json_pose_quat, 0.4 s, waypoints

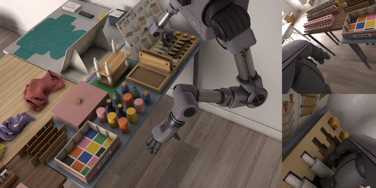R -61 -574 43, -8 32 -94, -83 -55 -12, 7, tips 14 31 124, 22 63 126, 5 43 69, -11 40 61, -27 38 56. L 333 301 322, -6 7 -100, -99 13 7, 96, tips 15 12 123, 26 -105 124, 5 -106 125, -16 -106 122, -40 -102 103. Base. Camera 564 931 1377, -17 -65 -75, -93 35 -9
{"right": {"position": [-0.061, -0.574, 0.043], "rotation": [0.126, -0.872, 0.460, 0.112], "gripper": 0.007, "thumb": [0.014, 0.031, 0.124], "index": [0.022, 0.063, 0.126], "middle": [0.005, 0.043, 0.069], "ring": [-0.011, 0.040, 0.061], "little": [-0.027, 0.038, 0.056]}, "left": {"position": [0.333, 0.301, 0.322], "rotation": [0.001, -0.659, 0.751, 0.047], "gripper": 0.096, "thumb": [0.015, 0.012, 0.123], "index": [0.026, -0.105, 0.124], "middle": [0.005, -0.106, 0.125], "ring": [-0.016, -0.106, 0.122], "little": [-0.040, -0.102, 0.103]}, "base": [0.000, 0.000, 0.000]}

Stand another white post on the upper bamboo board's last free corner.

{"right": {"position": [-0.050, -0.581, 0.085], "rotation": [0.155, -0.878, 0.446, 0.083], "gripper": 0.000, "thumb": [0.017, 0.051, 0.117], "index": [0.020, 0.042, 0.117], "middle": [0.005, 0.043, 0.064], "ring": [-0.011, 0.041, 0.056], "little": [-0.027, 0.039, 0.053]}, "base": [0.000, 0.000, 0.001]}
